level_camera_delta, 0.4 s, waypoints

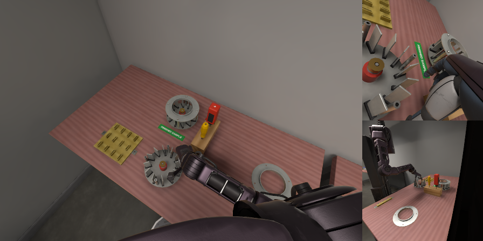R 1 679 252, 0 100 0, -30 0 95, 55, tips 13 -7 104, 13 84 105, 6 37 62, -9 33 56, -18 32 50. Base. Head -14 56. Camera 798, 0 83 55, 100 0 0

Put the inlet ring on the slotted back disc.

R587510498500520500477t500515491i500487491m500500500r500500499l500500500 B500500500
